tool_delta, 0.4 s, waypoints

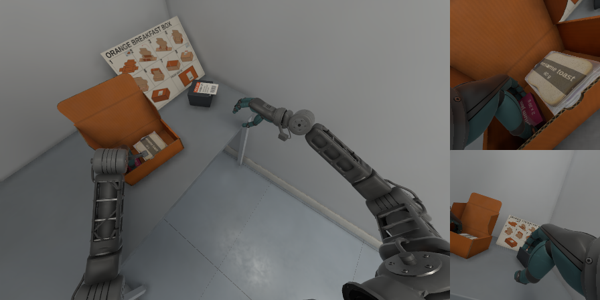R 62 491 426, -64 74 19, -54 -61 58, 50, tips 15 14 124, 21 79 125, 4 79 126, -13 80 121. L -382 607 285, -7 100 -4, 58 1 -82, 71, tips 15 -4 124, 21 -89 125, 4 -90 126, -12 -83 122. Base. Camera 1435, 0 87 49, 100 0 0

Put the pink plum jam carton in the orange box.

R500500500500500500501t500500500i500500500m500500500r500501500 L500500501499499500498t500501500i500501500m500501500r500500500 B500500500
